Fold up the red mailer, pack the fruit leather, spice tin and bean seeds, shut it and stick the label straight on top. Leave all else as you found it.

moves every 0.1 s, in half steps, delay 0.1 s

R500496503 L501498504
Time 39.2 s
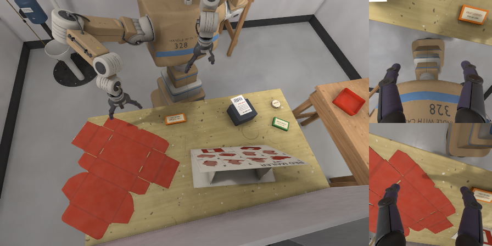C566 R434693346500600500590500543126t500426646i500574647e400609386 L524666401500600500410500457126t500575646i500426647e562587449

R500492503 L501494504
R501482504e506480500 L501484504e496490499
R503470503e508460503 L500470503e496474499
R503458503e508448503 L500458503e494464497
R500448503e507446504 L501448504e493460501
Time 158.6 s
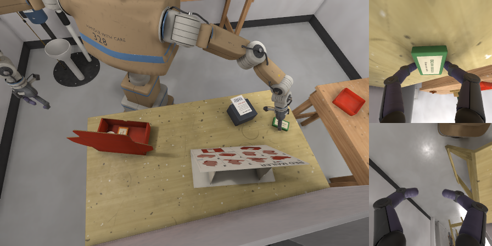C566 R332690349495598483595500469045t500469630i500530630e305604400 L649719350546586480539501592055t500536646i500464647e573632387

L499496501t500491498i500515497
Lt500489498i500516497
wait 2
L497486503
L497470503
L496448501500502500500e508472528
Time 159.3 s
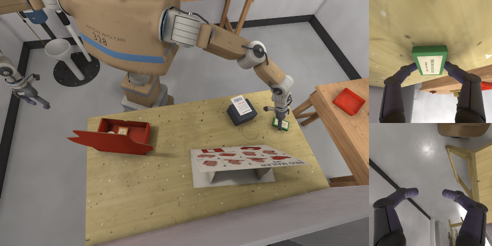C566 R332690349495598483595500469045t500469630i500530630e305604400 L648718350546586480538501592052t500535646i500466646e573631388

L489430500500506500500e510464541
L465430493500514500500e507464555
L441438483500524500500e500458565
L414450472500536500500
L391464467500544500500
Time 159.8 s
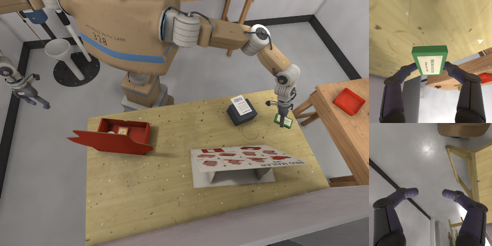C566 R332690349495598483595500469045t500469630i500530630e305604400 L642703348544586476548500588052t500535646i500466646e575622401

L384468462499548501500
L381470462499548501500
L383472464499548501500
L381474465500550503500e493490524
L380476467500550503500e494496517
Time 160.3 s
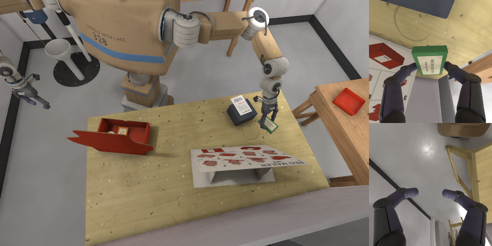C566 R332690349495598483595500469045t500469630i500530630e305604400 L612695338532586460579499562052t500535646i500466646e572615414

L383478469500548503500
L379480471500550503500
L377484472500550503500
L377486475499550501500
L377488478499550501500e506504480
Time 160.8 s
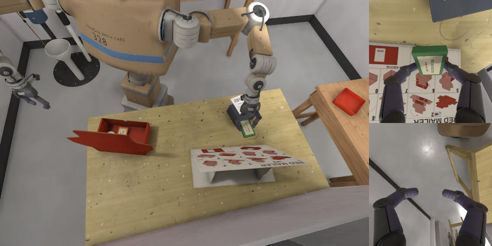C566 R332690349495598483595500469045t500469630i500530630e305604400 L580689329511587451598499521052t500535646i500466646e572612416

L379490482500550503500e509508472
L376490482500552503500
L377490484500550503500
L376492482500550503500
L379492482500550503500e512502418
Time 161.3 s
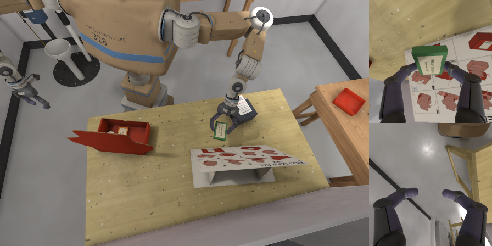C566 R332690349495598483595500469045t500469630i500530630e305604400 L547687324488587452597500475052t500535646i500466646e574612407

L377492484500550500500e512506407
L380494486500548500500
L376496488500550503500
L377500492500548503500
L378502493500548500500
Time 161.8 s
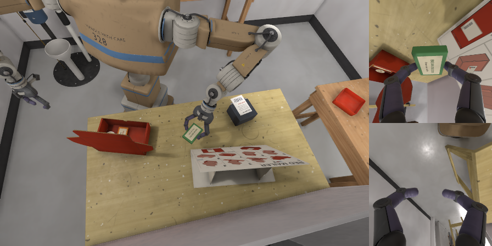C566 R332690349495598483595500469045t500469630i500530630e305604400 L513686319467587462576500435052t500535646i500466646e576612381

L376504496500550500500
L377508498499548501500
L378510502500548503500
L377510503501548501500e415496382
L377512503500548500500e398496390
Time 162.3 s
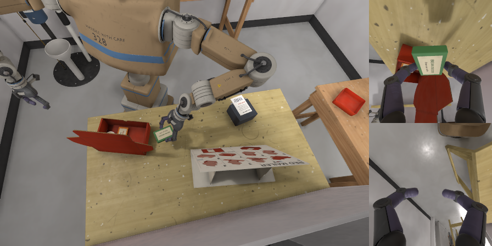C566 R332690349495598483595500469045t500469630i500530630e305604400 L480689319454587480540500408052t500535646i500466646e563611346

L377512503497548500500e392502404
L390510505499542501500e397506427
L408508504500536500500
L438504502500524500500
L463502503499514501500
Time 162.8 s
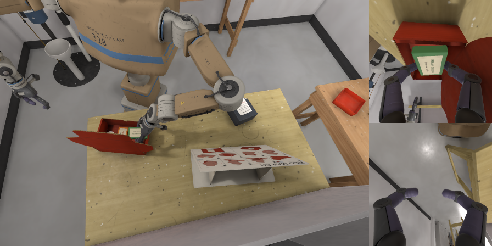C566 R331690349495598483595500469045t500469630i500530630e305604400 L450693320451587500500501400052t500535646i500466646e536611324

L486500503499506501500
L496498501
hold
hold
hold
hold
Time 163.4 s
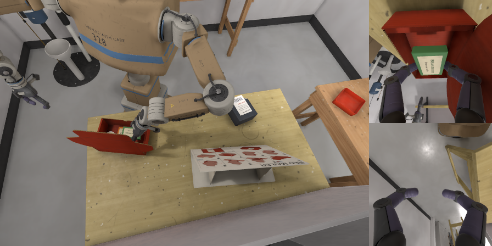C566 R331690349495598483595500469045t500469630i500530630e305604401 L444693320450587503494500400052t500535646i500466646e530612321

L503498503
L506498503
hold
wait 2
L501504501
L501514501
